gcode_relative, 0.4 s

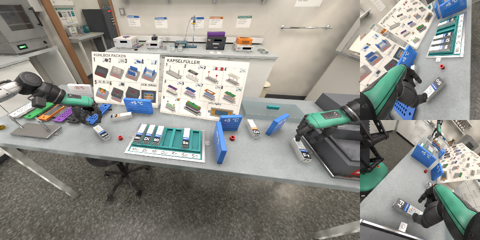R 485 -472 944, 0 0 -100, 20 98 0, 19, tips 15 23 124, 16 71 125, 7 44 74, -10 40 66, -22 39 60. L 533 407 971, -1 -1 -100, -64 77 0, 17, tips 15 -24 124, 15 -69 125, 7 -43 74, -10 -40 66, -22 -39 59. Base. Head 3 36. Camera 127 5 1342, 75 4 -66, 5 -100 0

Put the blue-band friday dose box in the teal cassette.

T1 G91 G1 X-9.5 Y-1.9 Z-17.5 A-0.6 B0.0 C1.0 S26.0
T1 M100 (index) -1.0 -0.4 0.0
T2 G91 G1 X0.0 Y0.0 Z0.0 A0.0 B0.0 C0.0 S17.6
